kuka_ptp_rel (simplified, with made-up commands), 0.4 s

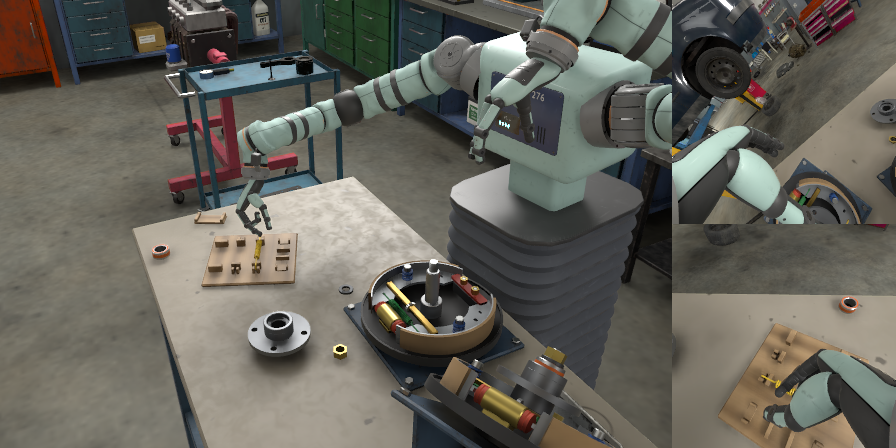R joints 41 52 -29 74 100 -85 85, 551 -303 96, -18 69 -70, 72 -39 -57, 6, tips 13 26 105, 13 53 106, 5 36 62. L joints 100 87 -55 110 127 -110 83, 444 279 479, 0 1 -100, -100 0 0, 81, tips 13 10 103, 18 -89 104, 3 -90 105. Torso joints 317. Base. Camera 1031 804 814, -45 -73 -51, -84 54 -3

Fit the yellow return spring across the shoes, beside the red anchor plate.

R: PTP_REL {A1 2.92, A2 -3.61, A3 0.15, A4 -15.37, A5 2.66, A6 -1.03, A7 -8.93}
L: PTP_REL {A1 0.06, A2 0.12, A3 0.03, A4 0.15, A5 0.09, A6 -0.03, A7 0.08}
